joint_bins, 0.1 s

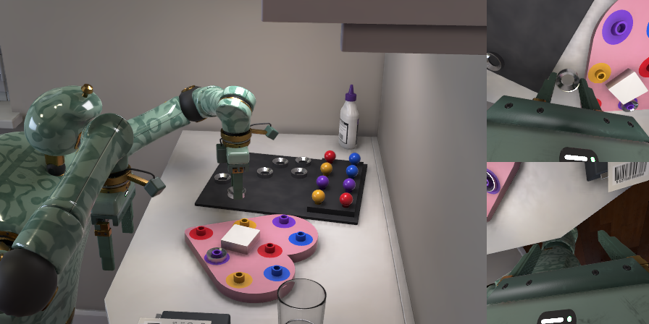R joints 155 48 -81 123 -91 133 -144, 369 -184 159, 0 0 -100, 0 -100 0, 110. L joints 131 41 -82 102 -123 137 26, 536 190 79, 0 2 -100, 22 -98 -2, 43. Torso joints 101. Base. Camera 713 -1133 808, -11 89 -44, 99 12 -1

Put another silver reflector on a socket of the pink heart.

128 128 128 128 128 128 128 255 128 113 127 113 127 126 129 95 128 128 128 128
